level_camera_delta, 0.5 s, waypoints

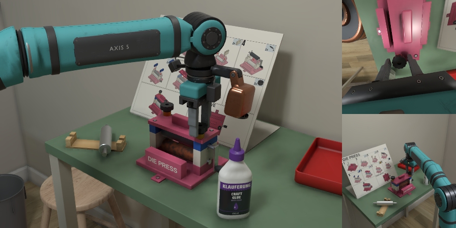R 66 436 900, 0 100 0, 55 0 83, 45. Camera 578, 0 41 91, 100 1 0

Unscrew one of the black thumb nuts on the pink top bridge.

R501500500500648500500
